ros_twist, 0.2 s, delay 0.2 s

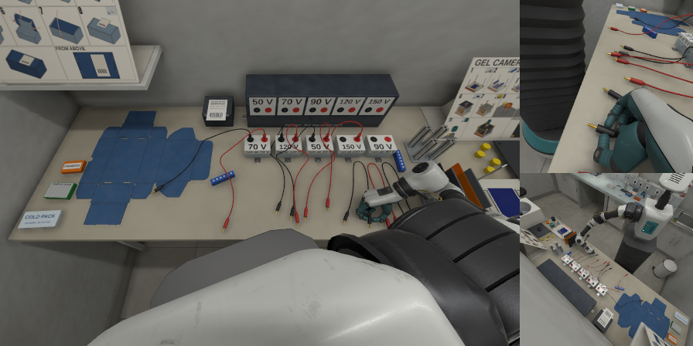R 137 -444 -4, -40 25 -88, 52 85 1, 4, tips 18 31 106, 19 57 108, 6 43 74, -10 40 66, -21 39 59. Base. Head -20 60. Camera 53 -28 714, 46 -17 -87, -34 -94 0

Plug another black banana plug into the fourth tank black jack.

twist: {linear: {x: 0.000, y: 0.000, z: 0.000}, angular: {x: 0.00, y: 0.00, z: 0.00}}
gripper: {position: 0.001}
thumb: {thumb_x: 0.009, thumb_y: 0.076, thumb_z: -0.044}
index: {index_x: 0.018, index_y: -0.069, index_z: -0.053}
middle: {middle_x: 0.000, middle_y: 0.000, middle_z: -0.014}
ring: {ring_x: 0.000, ring_y: 0.000, ring_z: -0.008}
little: {little_x: 0.001, little_y: 0.006, little_z: -0.006}
cmd_vel: {linear: {x: 0.000, y: 0.000}, angular: {z: 0.00}}
head: {pan: 0.00, tilt: 0.00}
